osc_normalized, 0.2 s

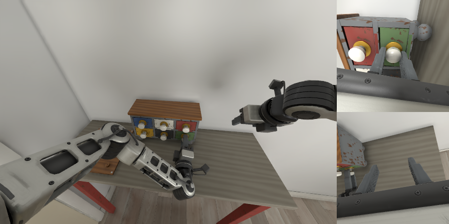R 471 -216 236, 56 2 -82, 5 -100 0, 62. L 486 -6 80, 100 4 1, 0 20 -98, 30. Base. Camera 125 14 527, 78 12 -62, 16 -99 0

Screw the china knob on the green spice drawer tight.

[0.000, 0.000, 0.000, 0.000, 0.000, 0.000, -0.14, 0.000, -0.002, -0.007, 0.546, 0.025, 0.000, 0.57, 0.000, 0.000, 0.000]
